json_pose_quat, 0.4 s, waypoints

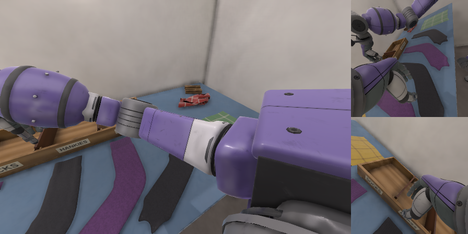R 673 -25 132, 0 0 -100, 98 -21 0, 39, tips 15 20 124, 21 74 125, 4 74 125, -13 75 122. L 447 179 122, 0 0 -100, -31 95 0, 40, tips 15 -19 124, 21 -74 126, 4 -74 125, -12 -75 122. Base. Head -55 38. Camera 173 -72 396, 45 -64 -62, -82 -57 0
{"right": {"position": [0.673, -0.025, 0.132], "rotation": [0.003, -0.779, -0.627, 0.000], "gripper": 0.039, "thumb": [0.015, 0.020, 0.124], "index": [0.021, 0.074, 0.125], "middle": [0.004, 0.074, 0.125], "ring": [-0.013, 0.075, 0.122]}, "left": {"position": [0.447, 0.179, 0.122], "rotation": [0.000, -0.156, 0.988, 0.001], "gripper": 0.040, "thumb": [0.015, -0.019, 0.124], "index": [0.021, -0.074, 0.126], "middle": [0.004, -0.074, 0.125], "ring": [-0.012, -0.075, 0.122]}, "base": [0.000, 0.000, 0.000], "head": [-0.960, 0.664]}

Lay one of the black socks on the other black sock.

{"right": {"position": [0.673, -0.024, 0.132], "rotation": [0.002, -0.779, -0.627, 0.000], "ring": [-0.013, 0.074, 0.122]}, "left": {"position": [0.447, 0.180, 0.122], "rotation": [0.000, -0.156, 0.988, 0.000], "index": [0.021, -0.075, 0.125], "ring": [-0.012, -0.074, 0.122]}, "base": [-0.021, 0.066, -0.109]}
